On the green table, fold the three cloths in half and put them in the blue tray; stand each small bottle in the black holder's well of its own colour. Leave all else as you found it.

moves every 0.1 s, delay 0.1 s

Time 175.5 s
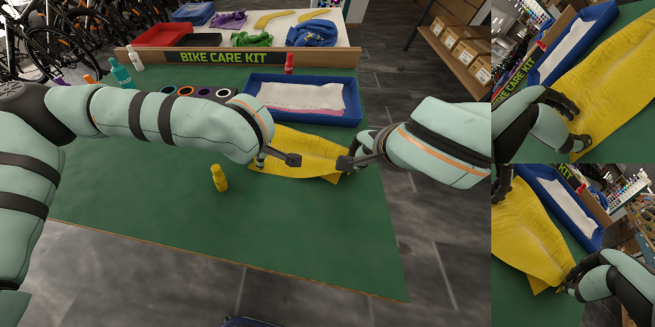C552 R545576305500600500522500598000t515538603i518553604m504542606e606514251 L500582319500600501479501402033t512484604i518438605m503438605e420532302

hold
Lt501500501
Lm500499501
Lt501498501i500501501m500502501
Lt501495500i500504500m500504500
Lt501494500i500505500m500505500
Lt501493500i500506500m500506500
Lt501498500i500505500
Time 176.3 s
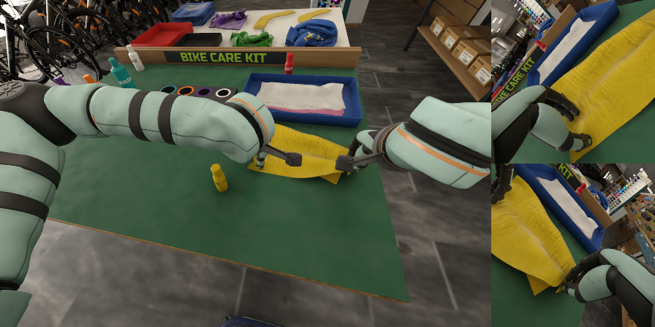C552 R545576305500600500522500598000t515538603i518553604m504542606e606514251 L500582319500600500478500402030t512483605i517441605m503440605e420531302

Li500506500m500506500
Li500506500m500506500
Li500506500m500506500
Li500506499m500501499
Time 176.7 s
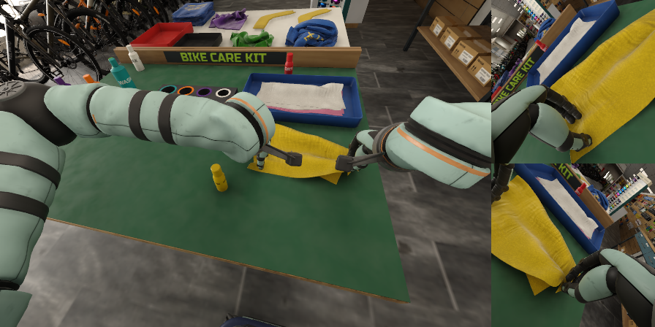C552 R545576305500600500522500598000t515538603i518553604m504542606e606514251 L500582319500600500478500402025t512484605i517448606m503444606e420531302

Li500506499
Li500505500
Li500504500
Li500505500
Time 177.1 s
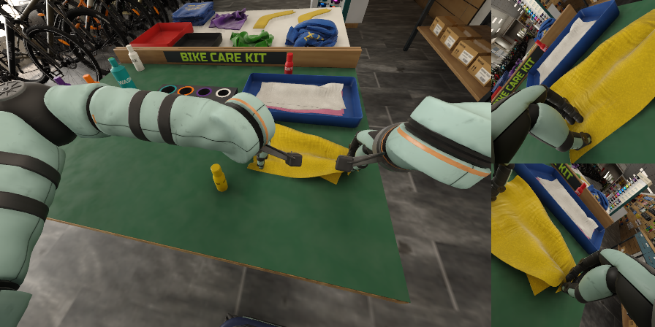C552 R545576305500600500522500598000t515538603i518553604m504542606e606514251 L500582319500600500478500402019t512482605i517454605m503445605e420531302

Li500505499
Li500505499
Lt500494499i500501499
Lt501489498i500503499m500502500
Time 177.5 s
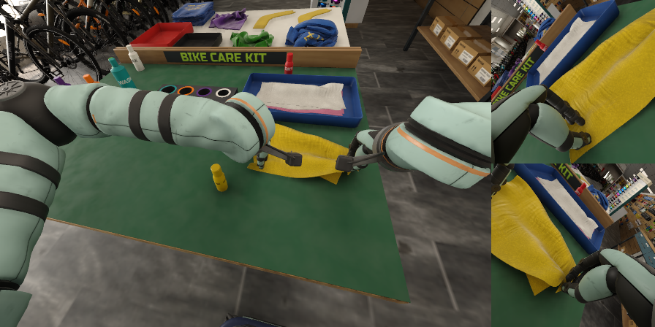C552 R545576305500600500522500598000t515538603i518553604m504542606e606514251 L500582319500600500478500402016t512481605i517460605m503445605e420531302

Lt501485497i500504498m500504499
hold
Lt501489497i499504498
Lm500502500
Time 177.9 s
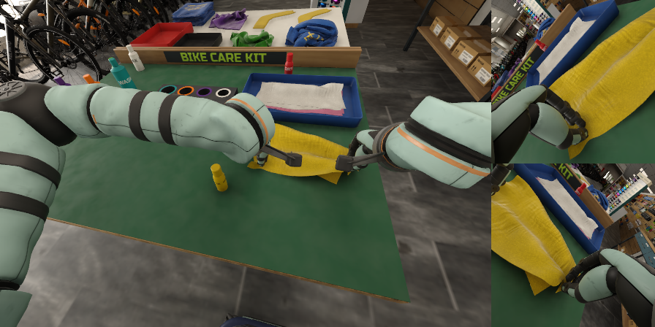C552 R545576305500600500522500598000t515538603i518553604m504542606e606514251 L500582319500600500478500402005t513473604i517464603m503448604e420532302

hold
Lm500502500
Lt501494499
hold
Li500504499
Lt501493498i500505498m500502499
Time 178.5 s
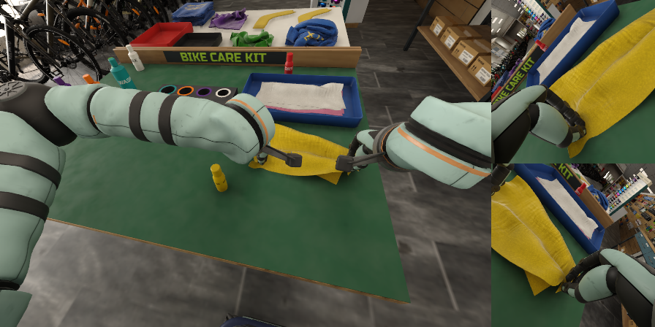C552 R545576304500600500522500598000t515538603i518553604m504542606e606514251 L500582319500600500479500402002t512470603i517463604m503449604e420532302

hold
Lm500503500
Lt502491497i499507497m500503500
Lt502486495i499510495m501504499
Lt502485495i500511495
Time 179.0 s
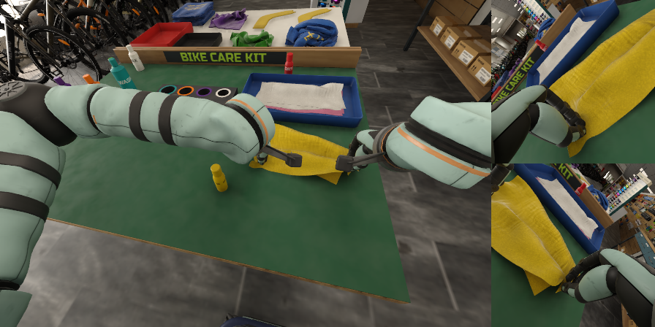C552 R545576304500600500522500598000t515538603i518553604m504542606e606514251 L500582319500600500479500402000t512470603i516463604m503451604e420532302

Lm500503499
L499499499i499511494m500502499
Lt504486495m500502500
hold
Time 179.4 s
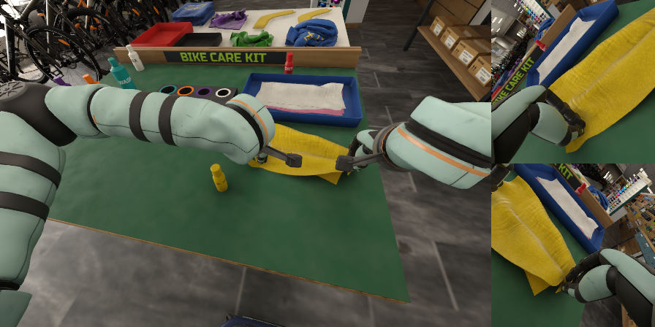C552 R545576304500600500522500598000t515538603i518553604m504542606e606514251 L500582319500600500479500402000t510467603i517464603m504455603e420532302

Lt504486495i498510495m500502500
hold
L500499499
Lm500502499
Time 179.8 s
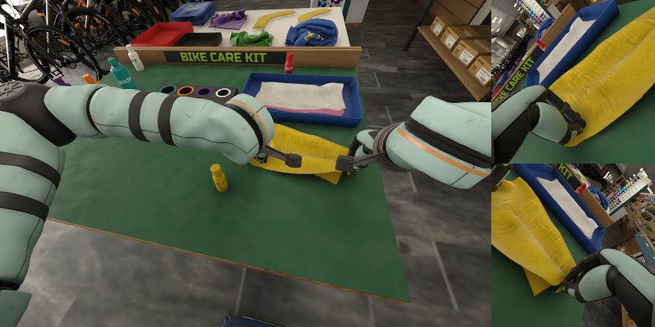C552 R545576304500600500522500598000t515538603i518553604m504542606e606514251 L500582319500600500479500402000t510464602i518465603m504456603e420532302

Lt505488495
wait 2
L500497499
L500495499
L500493499
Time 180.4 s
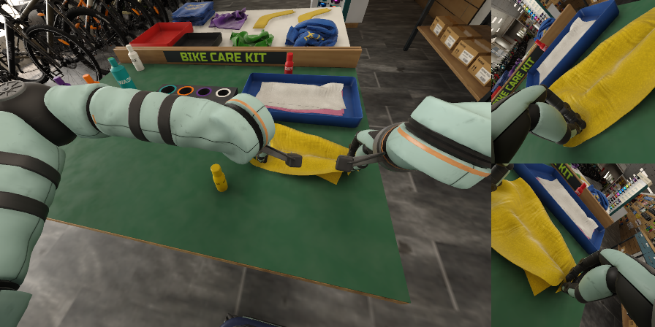C552 R545576304500600500522500598000t515538603i518553604m504542606e606514250 L500582319500600500478500402000t509463602i518465603m504456603e420531302

L499492499
L499491499
L500490499
L500490499
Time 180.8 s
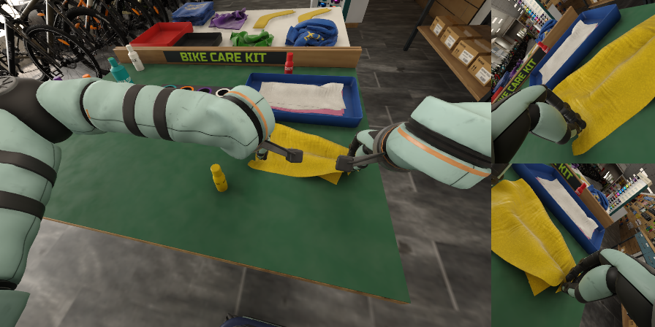C552 R545576304500600500522500598000t515538603i518553604m504542606e606514250 L500579319500600500478500402000t509463602i518465603m504456603e420530301

L500491499i499505497
L499493499
L499495499t504496499i500501499m500501500
Lt504504501i502496501m500498501
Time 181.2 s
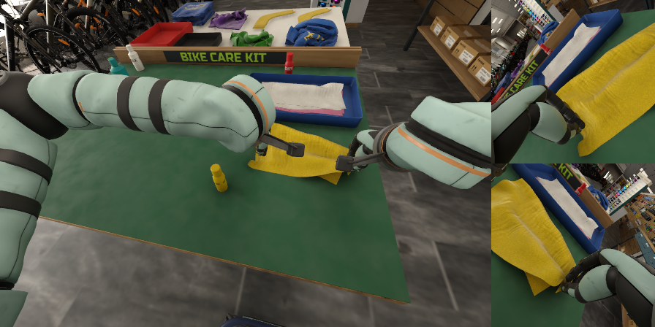C552 R545576304500600500522500598000t515538603i518553604m504542606e606514250 L500576319500600500478500402000t508463602i516464603m504456604e420528301

L500498499i502496502
Lt503503501
hold
Lt502503502i501493501m500499501
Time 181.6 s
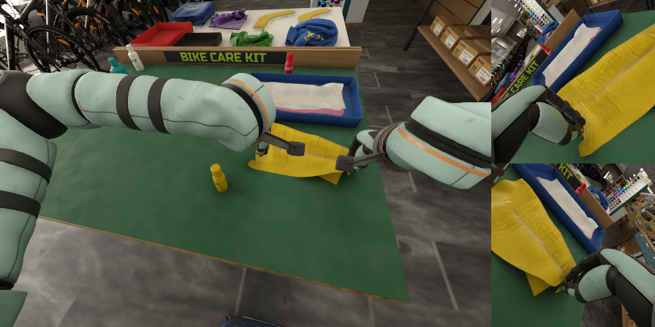C552 R545576304500600500522500598000t515538603i518553604m504542606e606514250 L500576319500600500478500402000t511467603i518459605m504454604e420527301

R499496500 L499497499t501502502i501494501
R499494500 L499496498t501503501i500492500m500497500
R499490500 L499495498m500498500
R498486500 L499493498t501500500i499496499m500499500
R498484500 L499492498t501504500i500494500m500496500
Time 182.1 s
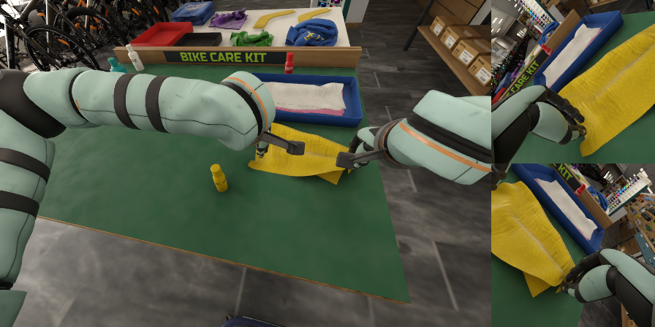C552 R545574305500600500522500598000t515538603i518553604m504542606e606513250 L500575318500600500478500402005t512470604i518454606m504452605e420527301

R498484500 L499492498t501503500i500497500m500497500
R498483501 L498492497t500506500i500494500m500494500
R497483501 L498491497t500503500i500498500m500498500
R497483501 L499491498t500506500i500494500m500494500
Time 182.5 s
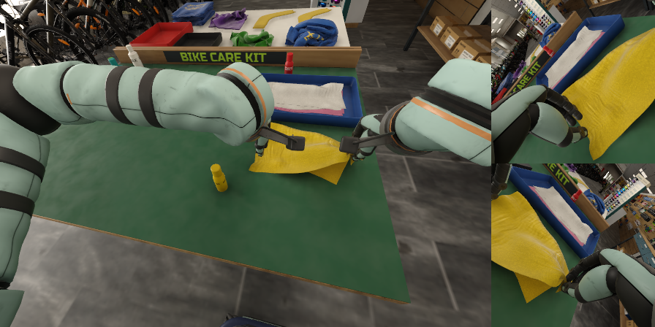C552 R544567305500600500522500598000t515538603i518553604m504542606e605510249 L499572318500600500478500402013t513473604i518448605m504448605e419525300

R498483500 L499491498t500503500i500497500m500498500
R498483501 L498492498t500507500i500493500m500493500
R498483501 L498492498t500502500i500498500m500498500
R498483500 L498492498t500507500i500493500m500493500
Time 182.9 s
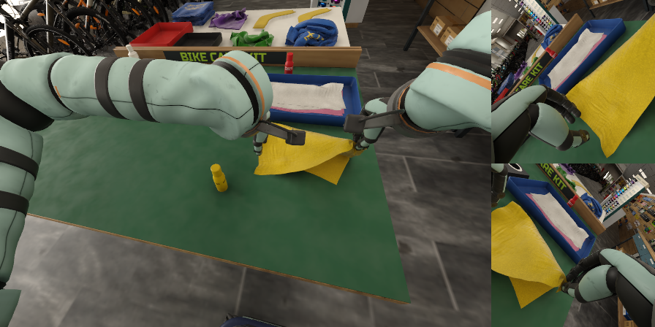C552 R543560306500600500522500598000t515538603i518553604m504542606e604507249 L499569317500600500478500402023t512478604i518443605m504443605e419523300

R498483500 L499491497t500502500i500498500m500498500
R498484501 L499491497t500507500i500493500m500493500
R498486501 L499493498t500502500i500498500m500498500
R498489500 L499495498t501506500i500495500m500495500
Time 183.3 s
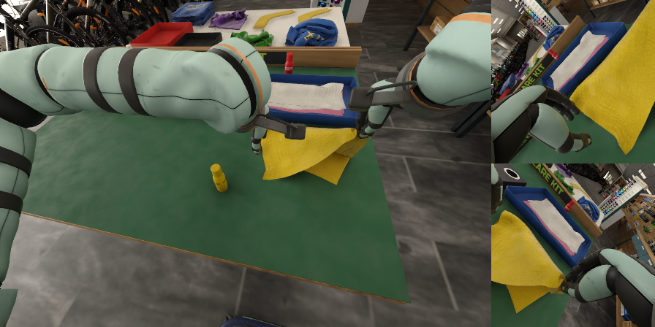C552 R542554307500600500522500598000t515538603i518553604m504542606e603504248 L499565317500600500479500402034t512483604i518437605m504437605e418521299

R499493499 L499496499
R500496499 L499497499
R500497499 Lt500501500
hold
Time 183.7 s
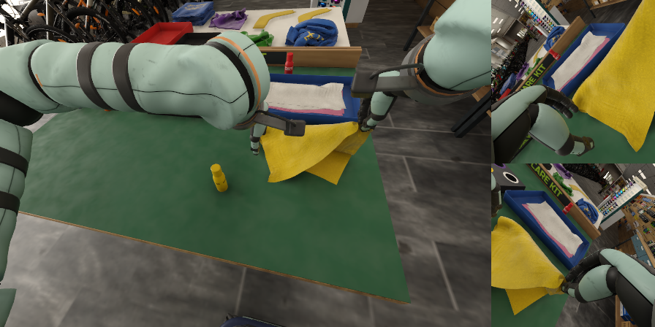C552 R542551307500600500522500598000t515538603i518553604m504542606e603503247 L498564316500600500479500402044t513489604i518433605m503433605e418520299

hold
hold
L503500498500502500500
L506501496500505500500t500501500i500499500m500499500
L511504494500509500500
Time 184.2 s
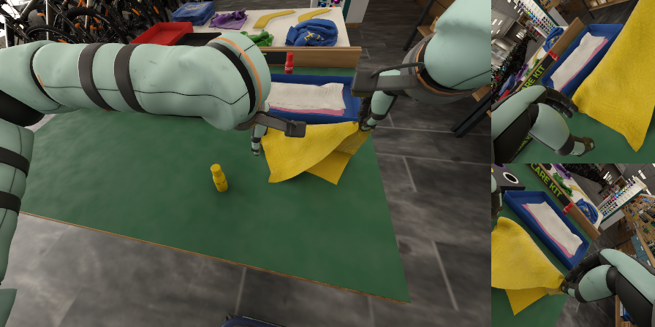C552 R542550307500600500522500598000t515538603i518553604m504542606e603503247 L499565316500600500476500403044t513489604i518433605m503432605e418520299

L515506493500513500500t500502500i500498500m500498500e506519506
L517507493500515500500t500502500
L517508492500515499500i500498500m500498500
L513510493500511499500
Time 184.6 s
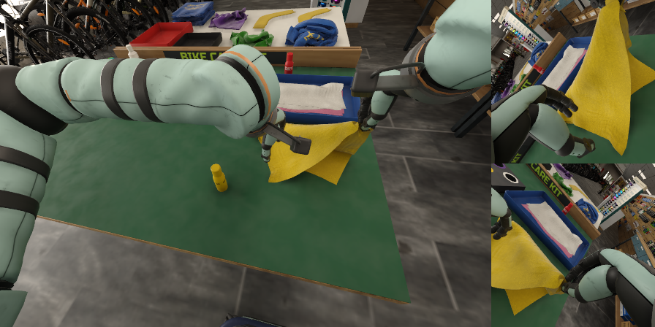C552 R542550307500600500522500598000t515538603i518553604m504542606e602503247 L506568314500600500458500409048t513491604i518431605m503431605e421526301

L508512495500506500500
L503513498
L501515499
L500515499
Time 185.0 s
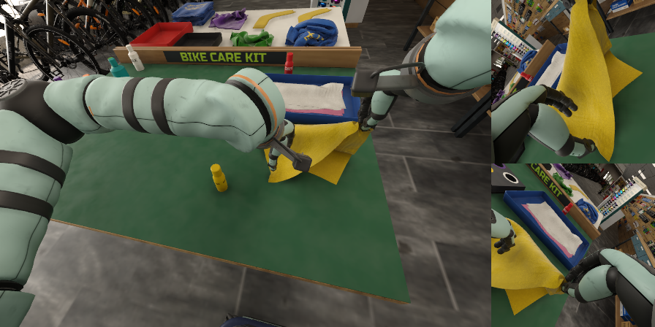C552 R542550307500600500522500598000t515538603i518553604m504542606e602503247 L509574312500600500451500413049t513491604i518430605m503430605e423531302

L500513499
L500510499
L500508498
L500505498
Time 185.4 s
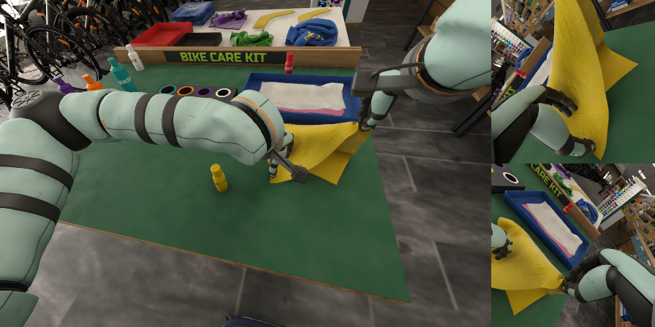C552 R542550307500600500522500598000t515538603i518553604m504542606e602503247 L509580312500600500451500413049t513491604i518430605m503430605e423535302

L500504499
L500503499
L499501499
L499501499
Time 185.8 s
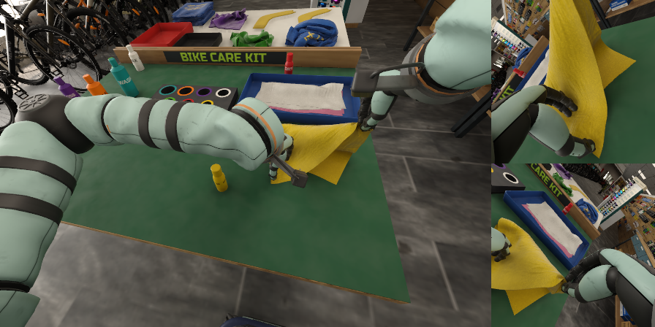C552 R542550307500600500522500598000t515539603i518553604m504542606e603503248 L509582312500600500451500413049t513491604i518430605m503430605e423537303

hold
Li499500500
hold
Lt500497500i499503500m500502501
Lt500495500i500505500m500505500
Lt500495500
Lt500495500i500505500m500505500
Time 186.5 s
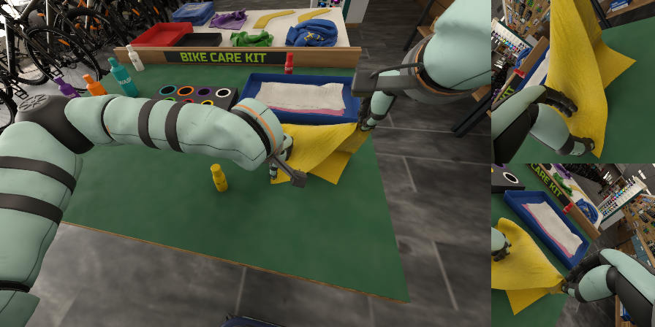C552 R542551307500600500522500598000t515539603i518553604m504542606e602503248 L509582313500600501451501413045t513489604i518432605m503431605e423537303

Li500505500m500505500
Lt500496500m500504500
Lt500496500i500505500m500505500
Lt500496500i500505500m500504500
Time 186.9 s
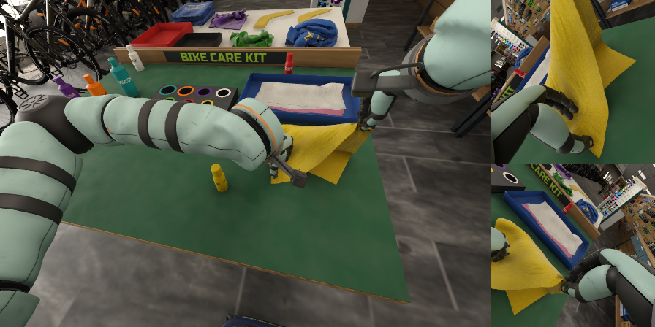C552 R542551307500600500522500598000t515539603i518553604m504542606e602503248 L509582312500600501451501413038t513486605i518434605m503437605e423537303

Lt500496500i500505500m500504500
Lt500495500i500505500m500504500
Lt500495500i500506500m500504501
Lt500495500m500504501
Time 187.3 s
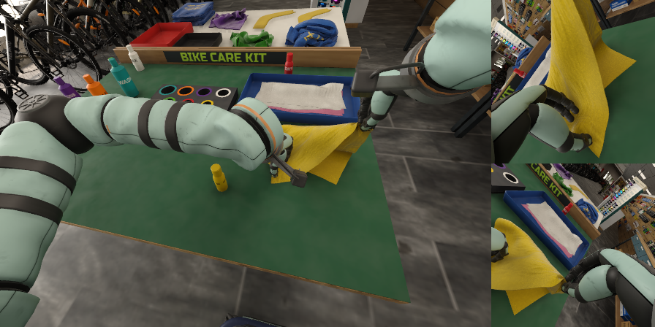C552 R542551307500600500522500598000t515539603i518553604m504542606e602503248 L509582312500600500451501413032t513483605i518436606m503442605e423537303

Lt500495500i500506500m500505500
Lt500494500i500507500m500506500
Lt500494500i500507500m500506500
Lt500494499i500503499m500506499
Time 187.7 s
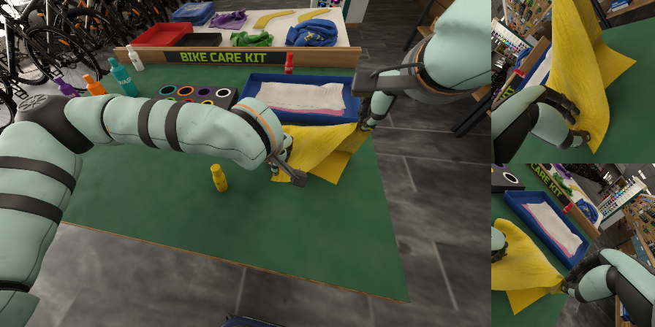C552 R542551307500600500522500598000t515539603i518553604m504542606e602503248 L509582313500600501451501413022t513478605i518439606m503447606e423537303

Lt500494499m500506499
Lt500495500m500506500
Lm500505500
Lt500496500i500501500m500505500
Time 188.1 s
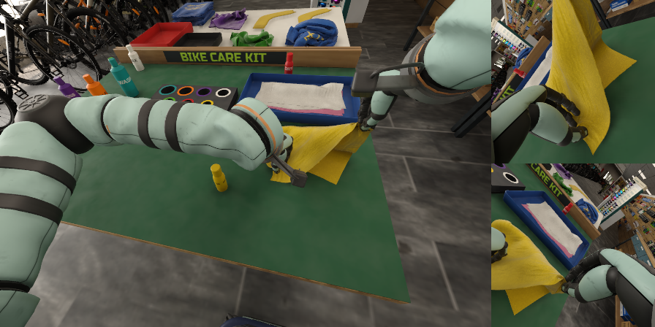C552 R542550307500600500522500598000t515539603i518553604m504542606e602503248 L509582312500600501451501413013t513472605i518441605m503453606e423537303

Lt500494499i500499500m500501499
Lt500494499i500499500
Lt500494499
Lt500497499i500502500m500503500
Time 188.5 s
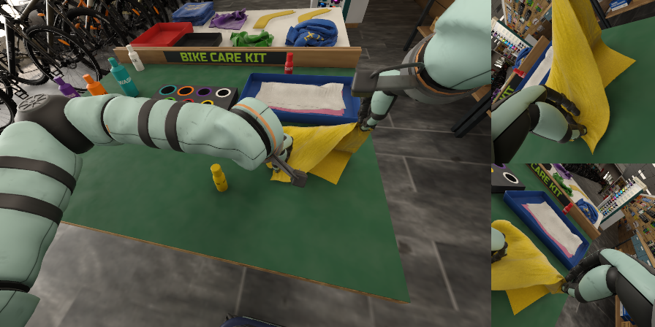C552 R542550307500600500522500598000t515539603i518553604m504542606e603503248 L509582312500600500451500413009t513469605i518440605m503454605e423537303

Lt500493497i500505499m500504499
Lt501489496i500508498m500505498
hold
hold
R499498499 Li500501500
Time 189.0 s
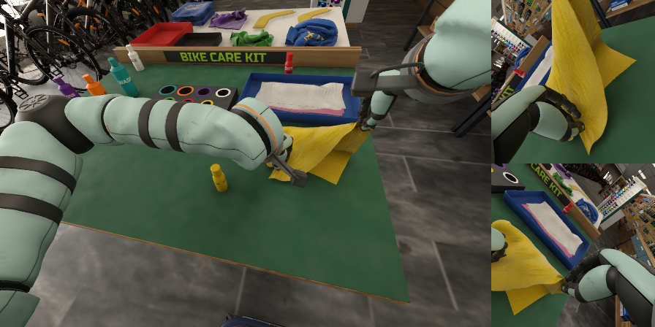C552 R542551307500600500522500598000t515539603i518553604m504542606e602503248 L509582312500600500451500413000t513464603i518447604m503456605e423537303

hold
Lm501504499
Li500501500
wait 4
Lt500490495i500503499m500506497
Lt501489495i500504499
Lt501489495
hold
